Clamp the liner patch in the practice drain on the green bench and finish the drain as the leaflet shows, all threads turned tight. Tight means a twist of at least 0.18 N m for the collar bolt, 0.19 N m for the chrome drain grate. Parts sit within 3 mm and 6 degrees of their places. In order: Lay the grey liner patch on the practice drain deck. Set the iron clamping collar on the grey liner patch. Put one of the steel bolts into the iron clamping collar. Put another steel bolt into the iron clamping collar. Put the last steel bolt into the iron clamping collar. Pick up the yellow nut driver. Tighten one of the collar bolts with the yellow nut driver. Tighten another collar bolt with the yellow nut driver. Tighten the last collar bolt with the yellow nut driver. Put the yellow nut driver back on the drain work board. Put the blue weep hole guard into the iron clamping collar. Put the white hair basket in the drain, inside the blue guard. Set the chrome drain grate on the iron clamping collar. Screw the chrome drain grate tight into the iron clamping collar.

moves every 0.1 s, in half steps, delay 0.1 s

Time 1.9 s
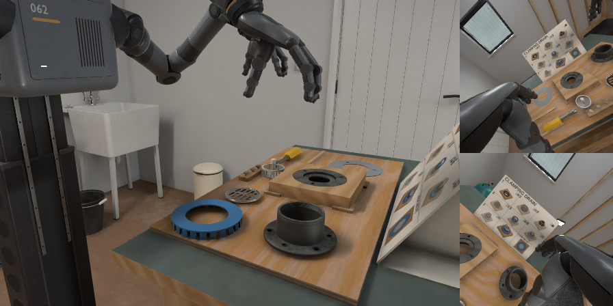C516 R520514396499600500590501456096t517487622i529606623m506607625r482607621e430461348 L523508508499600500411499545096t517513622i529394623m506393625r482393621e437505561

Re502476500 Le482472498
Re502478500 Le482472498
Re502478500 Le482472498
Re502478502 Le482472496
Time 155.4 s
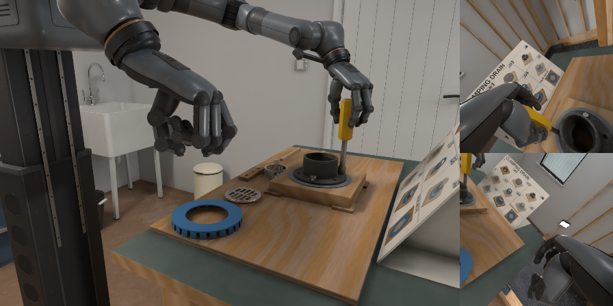C516 R486530351500600500597500475009t517529607i525564609m506544575r487540567e398434316 L566535442500600501446499584034t517479624i526428625m506428624r487460566e499462528

L502498498498410498500
L504498498498404498500
L504498496498396498500
L506500499500392500500
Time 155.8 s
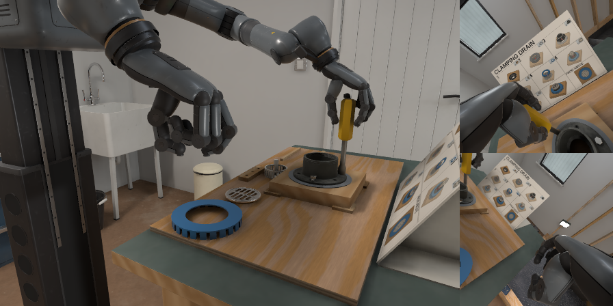C516 R486530351500600500597500475009t517529607i525564609m506544575r487540567e398434316 L567535441500600499404500526034t517479624i526428625m506428624r487460567e498474524

L506500499500392500500
L504500498500392500500
L502500500502392502500
L502498502502392502500e514524391
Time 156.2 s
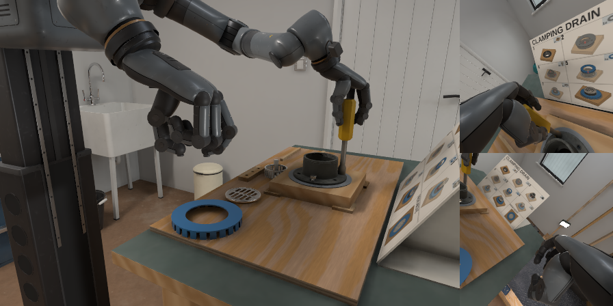C516 R486530351500600500597500475009t517529607i525564609m506544575r487540567e398434316 L568535441501600499413500450034t517479624i526428625m506428624r487460567e502484505

L500500502502402502500
L498500500502442502500
L496502500502480502500
hold
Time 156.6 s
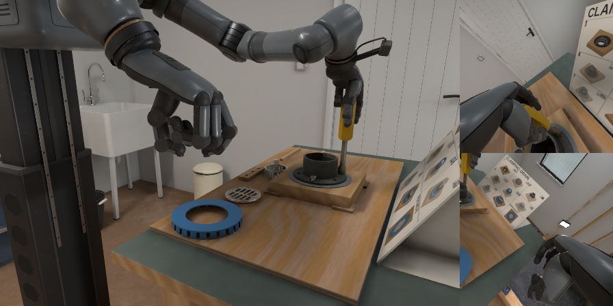C516 R486530350500600500597500475009t517529607i525564609m506544575r487540567e398434316 L568535441500600500453500412034t517479624i526428625m506428624r487460567e503486491

hold
hold
Li500502500
L500500498500502500500t500495500i499506500m500506500
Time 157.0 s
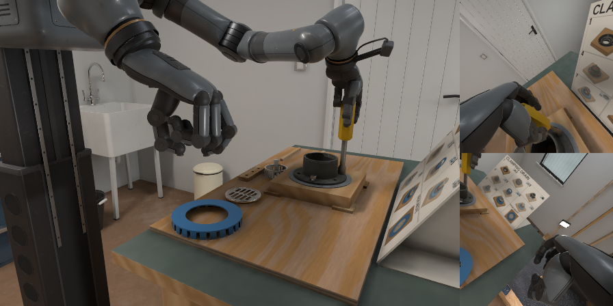C516 R486530351500600500597500475009t517529607i525564609m506544575r487540567e398434316 L568535442500600500453500412034t517479624i526428625m506428624r487460567e503486491

L500500498500506500500m500510500
L500500500500514500500t500495500i499507499m500505500
L500500502500528500500t500501500
L498500500500560500500t501488497i500506498m500504498r500500499e498488564
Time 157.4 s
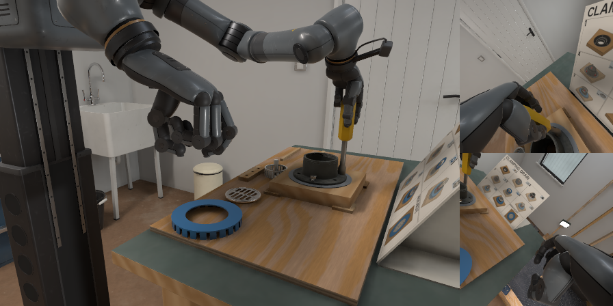C516 R486530351500600500597500475009t517529607i525564609m506544575r487540567e398434316 L568535441500600500447500415024t517475624i525436625m506434625r487460567e502486495

L498500498500592498500t502476493i499510497m500511496r500500497
L496500500500608500500t503468487i499514495m500515493
L494500499502612500500t502471489m500516493r500500497e482460603
L494500499500612500500t502471489i499514495m500518493r500500497
